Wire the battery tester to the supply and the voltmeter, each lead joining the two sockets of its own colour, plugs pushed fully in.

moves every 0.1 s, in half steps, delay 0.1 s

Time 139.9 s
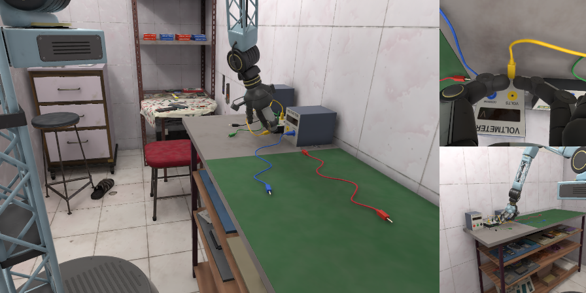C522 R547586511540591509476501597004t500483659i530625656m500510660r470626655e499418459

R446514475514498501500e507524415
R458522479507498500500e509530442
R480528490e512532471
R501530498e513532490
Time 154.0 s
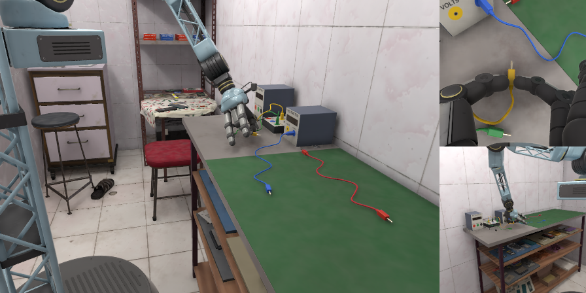C522 R532589507550578463453488412005t500482657i530610668m500511660r470610669e434443566

R501490498i500492505r500492505
Ri500493504r500494503
hold
R500500500
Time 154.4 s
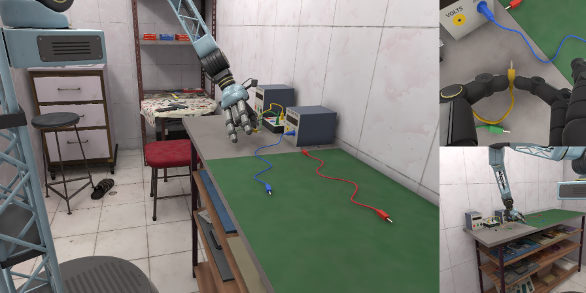C522 R532586507550578463453488412005t500483657i530601674m500511660r470600674e434441565

R500498500i500498501r500497501
R504494501500496500500
R509488502500488500500t500506498r500496501
R522492504501472498500e474534521
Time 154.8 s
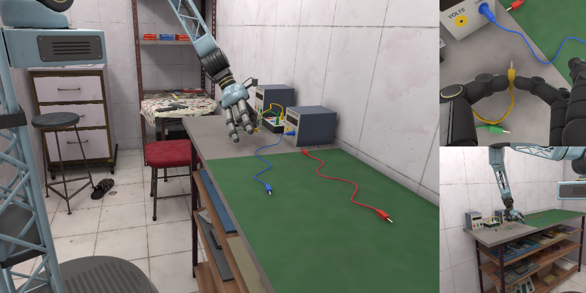C522 R533585507551578464456487411005t500483657i530598675m500511660r470596676e433441565

R534498505504458498500e456578539
R540504510506450499500t500508496i500499500m500488494
R540506510506446499500t500509496m500486493
R543506510507444498500t500510494i500499500m500484491
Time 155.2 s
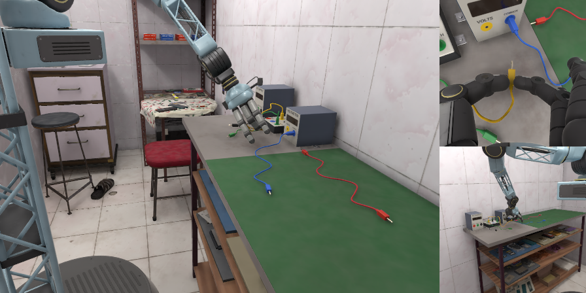C522 R540585509559579483485490402005t500483657i530597676m500511660r470594676e427453571

R544508511507444498500t500511494i500498501m500482490
R541506508504454498500t500512493m500480488
R540504507504470498500t500513492m500480487
R528502506503484500500
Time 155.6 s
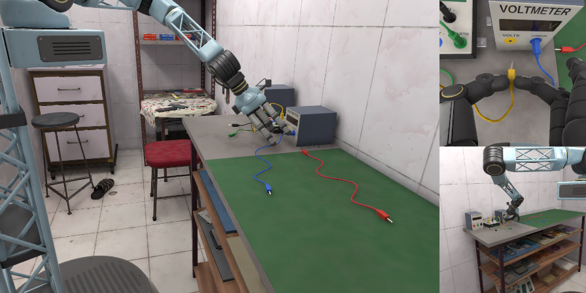C522 R549587511561579507520493402004t500483657i530595676m500511660r470594676e429474572

R518500503t500513493i500499500
R508500503t500511494m500481489r500500501
R502500501501500498500t500508496i500497501m500487492r500498501
R500500500t500506497i500499500m500489494r500498501
